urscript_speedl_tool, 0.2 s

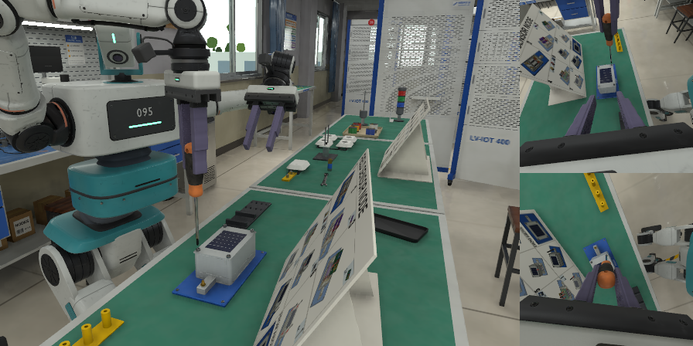R -118 187 668, 0 100 0, -57 0 82, 33. L -2 198 889, -24 71 -66, -94 0 34, 46. Base. Camera 427, 0 29 96, 100 -1 0

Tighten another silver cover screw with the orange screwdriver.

speedl(in_tool([0.000, 0.000, -0.004, 0.00, 0.00, -2.02]), a=5) # right
rq_move(254) # right
speedl(in_tool([0.000, 0.000, 0.000, 0.00, 0.00, 0.00]), a=5) # left
rq_move(163) # left
set_base([0.000, 0.000, 0.00])
